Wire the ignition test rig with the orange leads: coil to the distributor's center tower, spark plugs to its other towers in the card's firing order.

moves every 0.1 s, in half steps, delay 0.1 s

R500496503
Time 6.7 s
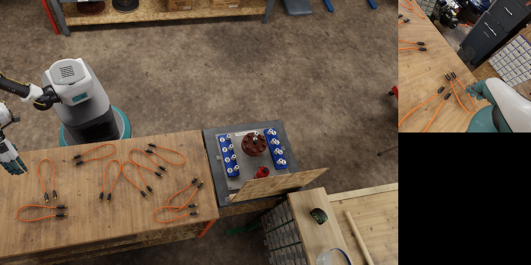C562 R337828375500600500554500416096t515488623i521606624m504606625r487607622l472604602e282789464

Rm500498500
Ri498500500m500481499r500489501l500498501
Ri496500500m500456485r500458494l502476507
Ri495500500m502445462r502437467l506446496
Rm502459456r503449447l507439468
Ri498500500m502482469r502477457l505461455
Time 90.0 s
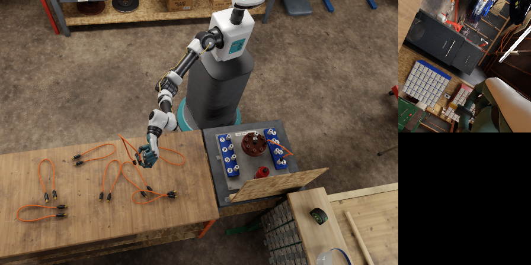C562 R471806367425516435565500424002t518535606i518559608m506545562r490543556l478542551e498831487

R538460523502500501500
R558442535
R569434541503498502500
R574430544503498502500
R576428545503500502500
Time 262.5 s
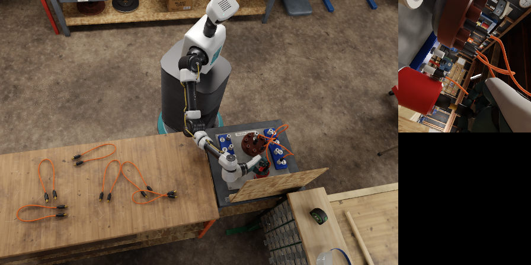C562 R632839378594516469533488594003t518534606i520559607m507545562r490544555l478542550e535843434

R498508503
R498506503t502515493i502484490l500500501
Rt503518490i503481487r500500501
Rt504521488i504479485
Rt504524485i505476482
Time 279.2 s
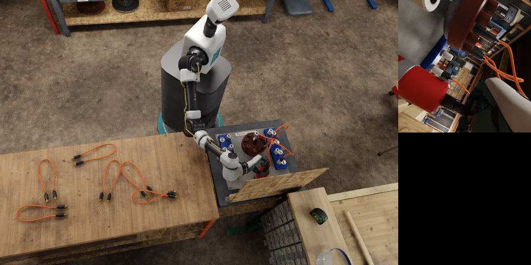C562 R632841378593517468533500595005t518533605i518563606m506544571r490540564l479539557e536843435

Rt501502498i500499500
hold
Rt501511497i502491497m500500501r500501501l500500502
Rt502522489i504480489m500500499r500501499l500501500
Rt504529480i506474481m500500497r500500497l500500498
Rr500500497
Rt505529479i506474481m500500497r500500497l501501498
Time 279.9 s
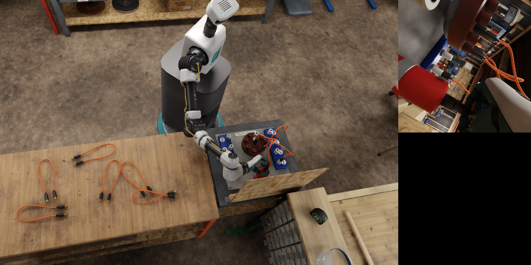C562 R632841378593517468533500595001t518537604i519560606m506544570r490540562l479540556e536843435

Rm500500497r500500497l501501498
Rm500500497l501501498
Rm500500497r500501497l500500498
hold
Rm500501498l500501498
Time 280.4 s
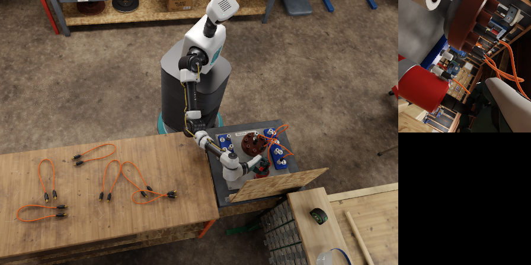C562 R632841378593517468533500595000t518538605i518561606m506544565r491541558l479541553e536843435

Rm500501498r499501498
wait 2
Rt502515491i503484492
Rt499500500i500499500m500500501r501500501
Rt500498500i499502500
Rt500498499i499503499
hold
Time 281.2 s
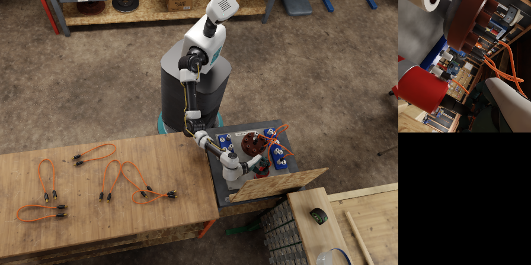C562 R632841379593517468532500595004t518535606i518562607m506545564r491542557l479542551e536844435

Rt500499500
R501496506t500501500i500499500
R502496507t500501500
R504496505
hold
hold
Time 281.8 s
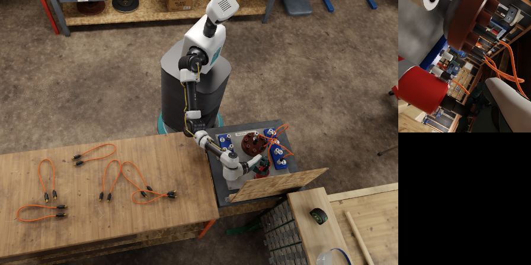C562 R632841379593517468533500595006t518533605i518563606m506545564r491542557l479542551e536844435

Rt501502499
hold
Rt500499501i500497502m500499511r499498509l500497508
hold
Ri500496501
Ri501495500
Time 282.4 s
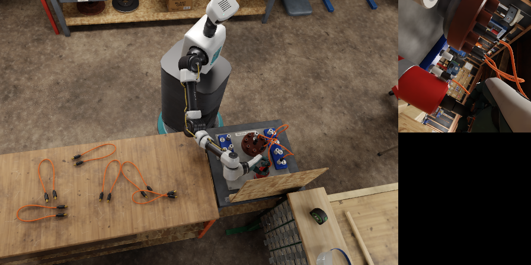C562 R632841379593517468532500595005t518532606i518560608m506543573r490540565l479538559e536844435

Ri501497500m500500501
Rt501513494i502489493m500500499r500501499l500501499
Rt503525485i505479484m500500497r500500497l501501498
Rt505532476i507473476m500500497l501501497
Rt505530477m500500497r500500497
Rt505531478i507474478m500500497r500500497l500500498
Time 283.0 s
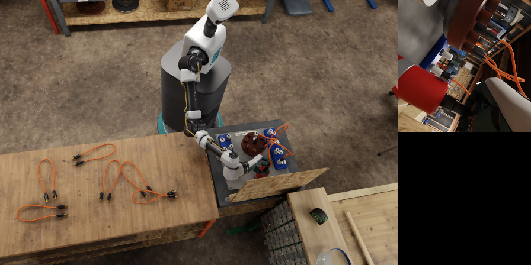C562 R633841379593517468533500594001t518535605i519557607m506544570r490540564l479540557e536844435

Ri507473478m500500497r500500497l500500498
R497498508t504529478m500500497r500500497l500500498
Rt504528476m500500497r500501497l500501498
Rt505530474i506475478m500500499l500501498
Rt505531474i506475476r500501498l500501498
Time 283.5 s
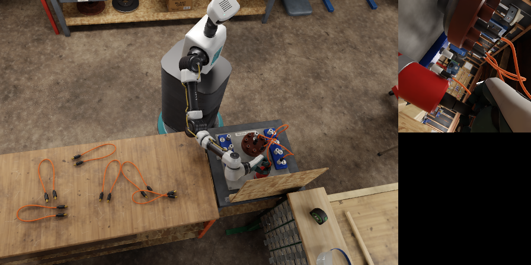C562 R634841378593517468533500595000t518540606i520550606m506545563r490540559l479540554e537843435

Rt506531473i507475475r500501498l500501498
Rt506532471i507474472
Ri508473471r500501499
R489502509r499501499
R490508507
R490512507500500503500t507531470r500501499
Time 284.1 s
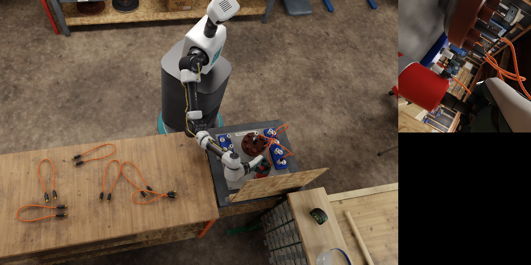C562 R634841378593517468533500594000t518542607i519550608m506545562r490542556l478542551e537843435

R491516506
R491516506
hold
hold
R494506505t506528474i507475474m500499502r500500501
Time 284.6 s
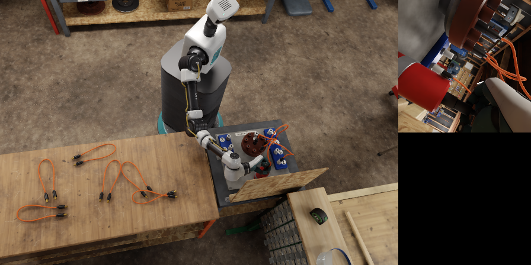C562 R634841378593517468533500594000t517542607i519550608m506546562r490543556l478542551e538843435

R498498503500500500500t503515487i503489488m500499505r500499504l501498502
R498496503t500494498i499508498m500498509r500498508l500499504
Rt500486501i498516500m500499508r500499506l500498505
R496498505t500485501m500499508
Rt500488502i499510500m500500506r500500502l500500502
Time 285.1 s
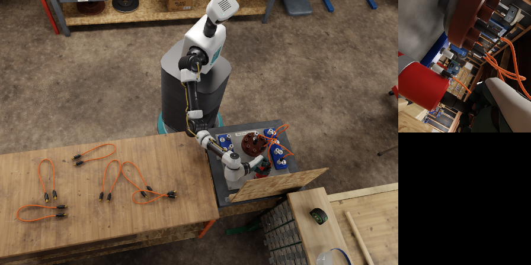C562 R634841378593518468533500594000t517537606i518559608m506544567r490541562l478540555e538843435

R500496503t500496499i500503500m500500506r500500502l501500502
R498492503t500500499m500500506
R495486504i500499500m500501507r500500502l500500502
R492484504i500499500m499501507r500499501l500500502
R492484504t500501500m500501503
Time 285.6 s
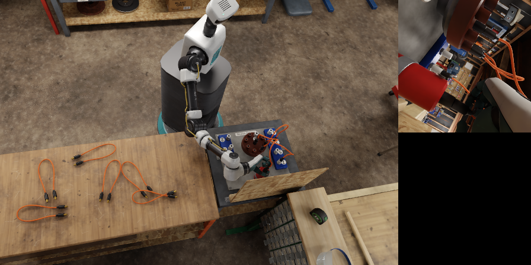C562 R633840378593518468533500594013t518527607i517567608m506544576r490541566l478539558e537843435

R492488504m500500499
hold
Rm500499498
Rm500500498
Rm500500498
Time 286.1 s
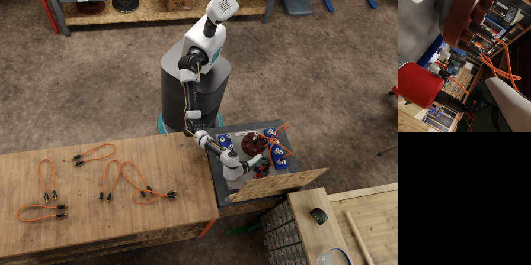C562 R632839378593518468533500594012t518528607i518566608m506544576r490540566l479539560e536842434

hold
Rt500505500i500495500
R499494504
Ri501495500
Ri501495500
Ri501495500
Rt500501500i500495500
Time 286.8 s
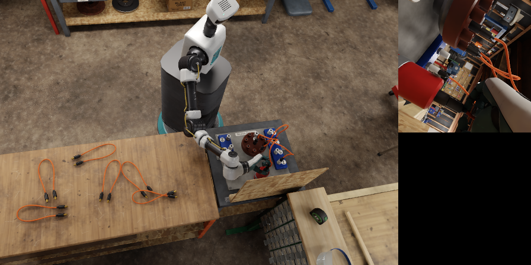C562 R632838378593518468533500594004t518533607i518561608m506544574r490540566l479539560e536842434

Rt500503500i500500499
hold
R499502502t500504499
R500508500
R500512497502500501500t500503500
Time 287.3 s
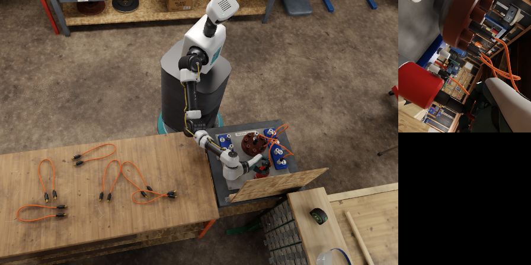C562 R632839378593518468533500594000t518536607i518560608m506544575r490540566l479539560e536843434

R500512497
R500512497500500503500i500499500
Rt501508494i502488494m500500498r500500499l500500499
Rt504520484i505477484m500500497r500500497l501500497
Rt506527476i508470475m500500497
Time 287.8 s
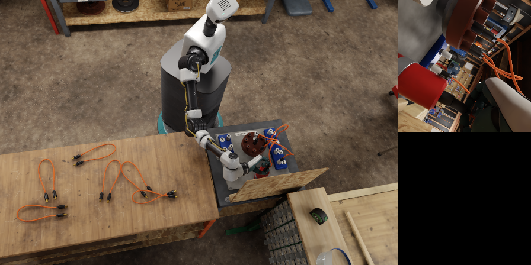C562 R632840378593518468533500595000t517539606i518562608m506544574r490540566l479539559e537842434

Rt506526478i507472477m500500497r500500497l501501497
Rt505524481i506474480m500500497r500500497l501500498
Rt505522484i506476481m500500497l500500498
Rt505524481i506476481m500500497r500500497l500500498
Rt505525479i506475479l500500498
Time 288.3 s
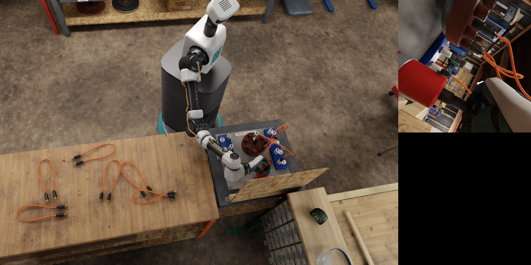C562 R633839377593518468533500595000t518545603i519553605m506544569r491540561l479539555e539841434

R489516505t506525478i507474478m500500497r500501497l500501498
R488522503500500503500t507526477i507473476m500500497l500501498
R488528503501500506500m500500497
R486536502m500501498r499501498l500501499
R487542501502500507500t508526476l500501499
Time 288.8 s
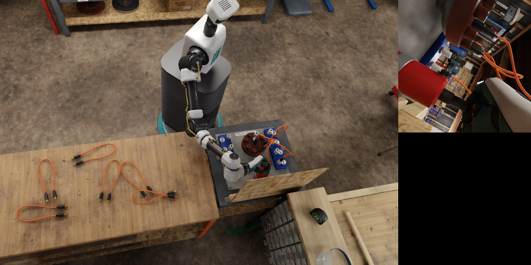C562 R633840377593518468533500594000t516547604i519554607m507544564r491541558l479541552e538841434

R487546501i508471474m500501499r499501499
R486548499t508526475r500502499
R488548499501500506500i508471473
Rt511527473i508470471
R484536501
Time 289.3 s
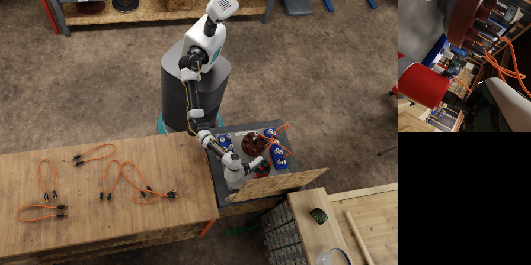C562 R633841377593520468533499594000t512548605i519554608m507546561r490543556l478542551e540841434

R480532500t514524476
R480516500498500499500i507474472
R482498504498500496500t514522477
R482484507496500495500
R483476510495500494500
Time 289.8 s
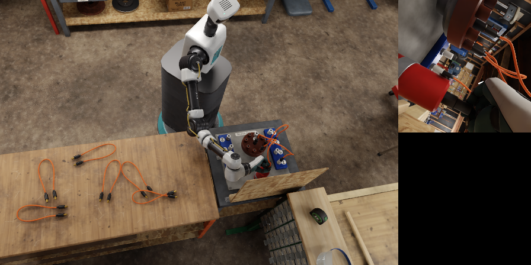C562 R634841378593520468533499594000t511554603i520547607m506546560r490543556l478542551e539842435

R481476509
R480478510
hold
hold
R482482507i506477473
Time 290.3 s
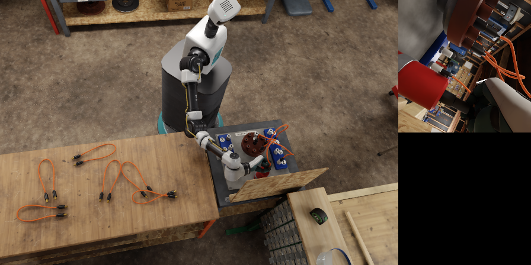C562 R634840378593517467533499594000t511555603i520545606m507545562r490543556l478542551e536843435

R491488506t512517482i505481478m500499502r500500501
R496494505500500500500t508501494i502496492m500499506r500498504l500499501
R498496503t505480502i498516500m500497508r500497508l501498505
Rt503474505i497521502m500499507r500498505l501498507
Rt506472506m500500507l500499506
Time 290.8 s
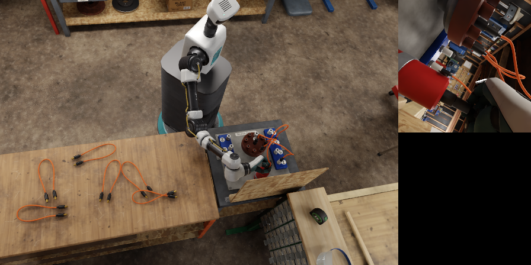C562 R634840377593516467533499594000t512541604i519555607m507543567r490540562l479540556e538843435

Rt507482504i498512501m499500506r500500502
R499500504t503496499m499501507l500500502
R496502505t501502498i500501500m500501504r500500502
R492504507499500502500r500500502
R490506507
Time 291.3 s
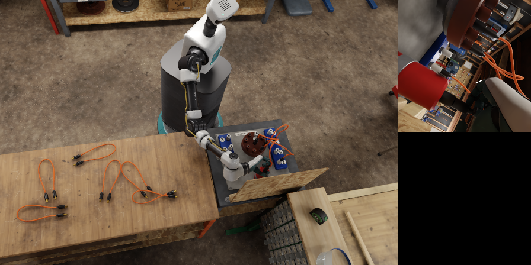C562 R633841378593517467533500594013t518527606i517567608m506543574r490540565l478539560e537843435

R491506506t500501500
R494502505
hold
R498496503m500500499
hold
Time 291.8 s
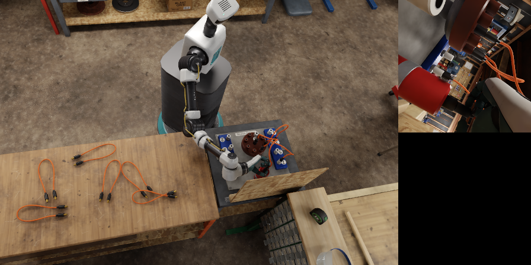C562 R631842378593517467533500594012t518528606i517567608m507544575r490540566l479539560e535844435

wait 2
Rt500505500i501495500
hold
R499496504499500502500i500498500
Ri499501500
Rt500501500
Rt500498500i500499500
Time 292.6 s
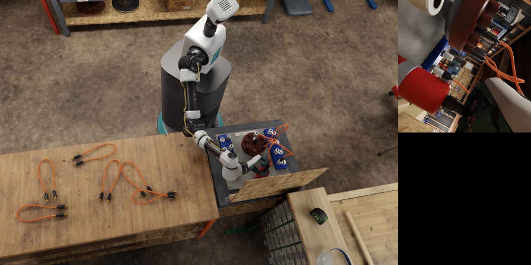C562 R631842378593517467533500594006t518533606i517564608m507544574r490540566l479539560e535844435

Rt501509495i503486494m500500498r500500499l500500499
Rt503522486i505476484m500500497r500500497l501500497
Rt504529479i507472477m500500497
Rt504527481i506474479m500500497r500500497
Rt504527482i506473480m500500497r500500497l500500498
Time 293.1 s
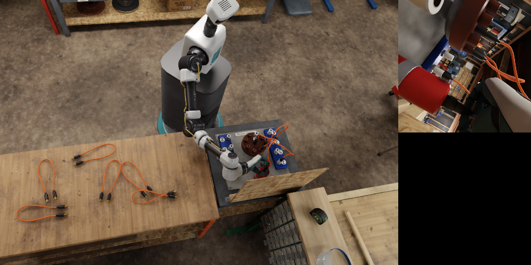C562 R632842378593517467533500594001t518536604i518560606m507544571r490540563l479539557e535844435

Rt502514493i503484492m500500499r500500499l500500499
Rt500499500i500499500m500500502r500500501l500500501
Rt500497499i500501499
Rt500498499i500501499
hold
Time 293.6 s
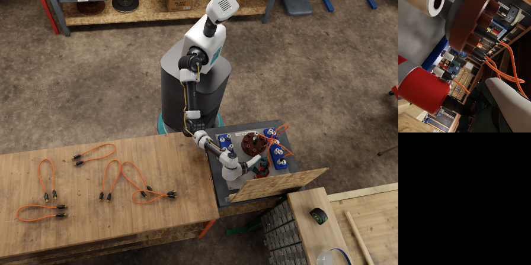C562 R631842378593517467533500594004t518534604i518563607m507544571r490540563l479539557e535844435

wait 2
R500496503i500498499
R503496502t500500501
Rt500500501
hold
Rt500500499
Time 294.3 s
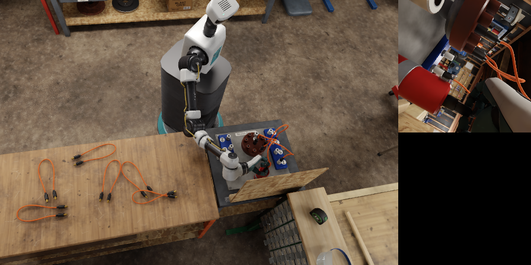C562 R632842378593517467533500594005t518533605i518563606m507544571r490540563l479539557e536844435

Rt500500499
Rt500503501i500501501m500500503r500500503l500500502
Ri499501501
Rt500499502
R499496504t501510495i502488494m500500499r500501500
Rt503521486i505477485m500500497r500500497l500500497
Rt505529478i507473479l501500497
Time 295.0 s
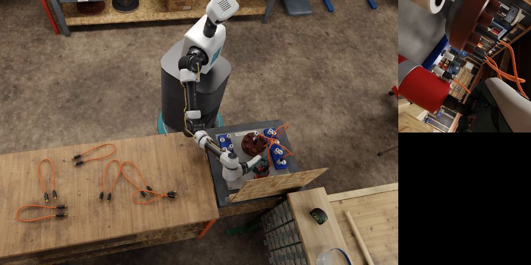C562 R632842378593517467533500594003t518535606i518563607m507544574r490540565l479539559e536844435

Rt504528479i506475481m500500497r500500497
Rt504529479i506474481m500500497r500500497l501501498
Rt504528480m500500497l500500498
Rm500500497r500500497l500500498
Rm500500497r500500497l500500498
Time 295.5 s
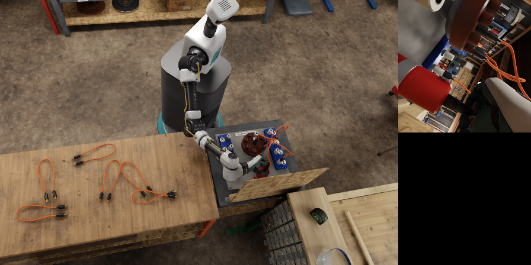C562 R632842378593517467533500594000t518537605i518561606m507544568r491540561l479540555e536844435

hold
Rm500500497r499501498l500501498
hold
hold
Rm500501499r500501499l500501499
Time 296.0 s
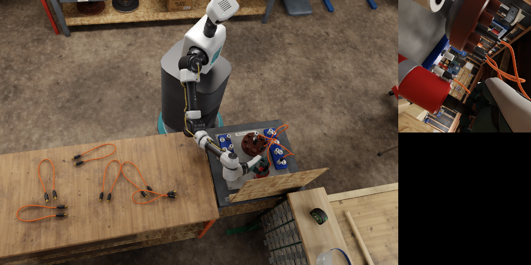C562 R632842378593517467533500594000t518538605i518561606m507544564r490541557l479541552e536844435

R499494504
R498490506
R498484506498500499500r500502499
R498484506
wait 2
R498490506t502515491i503484492
